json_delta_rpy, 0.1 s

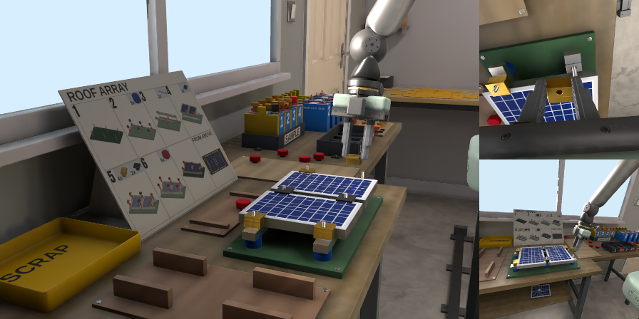R 234 -333 929, 22 -3 -97, 10 100 -1, 29. Base. Camera 1302 -129 1197, -88 -39 -26, -40 92 -1

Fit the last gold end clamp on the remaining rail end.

{"arm": {"position": {"x": 2.2, "y": 6.9, "z": -1.5}, "rotation": {"roll": -0.1, "pitch": 0.0, "yaw": 1.5}, "grip": 0.18}}
